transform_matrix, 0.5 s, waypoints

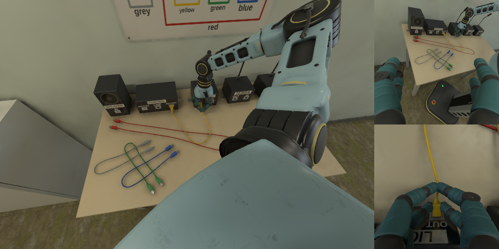R 376 -433 46, -7 7 -99, 59 80 1, 0, tips 19 -4 130, 19 6 131, -19 12 131, -19 -12 131. L 323 297 362, 31 -81 -49, -81 -49 30, 112, tips 19 66 131, 19 -66 131, -19 -66 131, -19 66 131. Base. Head -45 56. Camera 99 -48 580, 40 -40 -83, -71 -71 0
right matrix: -0.802 0.593 -0.073 0.376 0.589 0.805 0.071 -0.433 0.101 0.013 -0.995 0.046; gripper: 0.000; thumb: 0.019 -0.004 0.130; index: 0.019 0.006 0.131; middle: -0.019 0.012 0.131; ring: -0.019 -0.012 0.131
left matrix: 0.491 -0.814 0.310 0.323 -0.306 -0.494 -0.814 0.297 0.816 0.305 -0.491 0.362; gripper: 0.112; thumb: 0.019 0.066 0.131; index: 0.019 -0.066 0.131; middle: -0.019 -0.066 0.131; ring: -0.019 0.066 0.131
base: 0.000 0.000 0.000
head: -0.786 0.978

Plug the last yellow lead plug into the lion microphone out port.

right matrix: -0.802 0.592 -0.074 0.378 0.588 0.806 0.070 -0.433 0.101 0.013 -0.995 0.046; thumb: 0.019 0.024 0.111; index: 0.019 -0.034 0.097; middle: -0.019 -0.029 0.100; ring: -0.019 0.030 0.098
left matrix: 0.492 -0.814 0.309 0.325 -0.307 -0.494 -0.813 0.296 0.815 0.305 -0.493 0.361
